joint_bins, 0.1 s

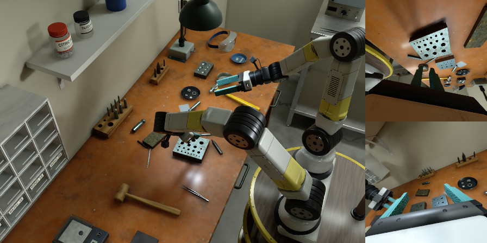R joints 21 -2 -9 142 106 45 54, 552 -221 225, 86 36 -37, 24 -91 -33, 110. L joints 3 32 7 95 29 68 -132, 569 -5 134, -21 -62 -76, 87 -48 15, 21. Camera 173 978 1338, 29 -62 -73, -91 -42 0

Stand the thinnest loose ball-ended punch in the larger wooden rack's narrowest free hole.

128 128 128 128 128 128 128 255 120 134 128 121 118 130 130 48
